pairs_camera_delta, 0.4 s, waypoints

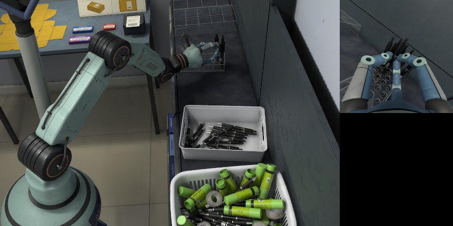R 192 -267 1561, 88 -40 27, 46 57 -68, 6, tips 0 -17 147, 6 5 145, -7 5 145. Base. Camera 1012, -8 -71 -69

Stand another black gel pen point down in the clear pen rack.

position x=+1 y=+5 z=+6 rotation rx=-0.4 ry=-0.7 rz=+0.8 grip=-6 thumb thumb_x=+0 thumb_y=+10 thumb_z=-4 index index_x=-5 index_y=-7 index_z=-4 middle middle_x=+5 middle_y=-6 middle_z=-4 | base forward=+0 left=+0 turn_left=+0.0
